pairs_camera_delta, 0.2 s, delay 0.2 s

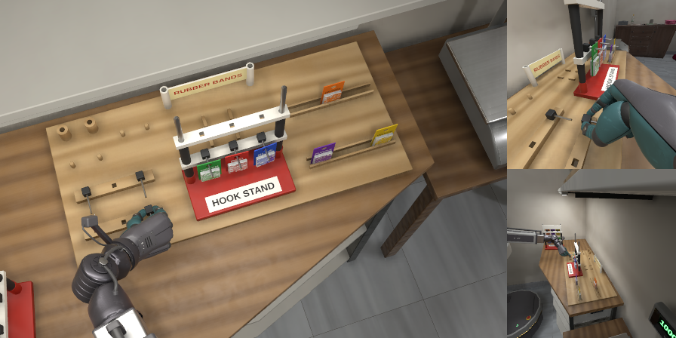R -212 88 1323, -20 -28 94, 95 -28 12, 0, tips 15 36 122, 16 62 122, 7 32 75, -8 28 68, -17 30 59. Camera 1324, 1 -37 -93

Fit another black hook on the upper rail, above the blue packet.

position x=+34 y=-34 z=-59 rotation rx=+0.1 ry=+0.0 rz=+0.0 grip=+1 thumb thumb_x=+2 thumb_y=+12 thumb_z=-4 index index_x=+1 index_y=-11 index_z=-3 middle middle_x=+0 middle_y=+0 middle_z=-3 ring ring_x=+0 ring_y=+0 ring_z=-3 little little_x=+1 little_y=+1 little_z=-2
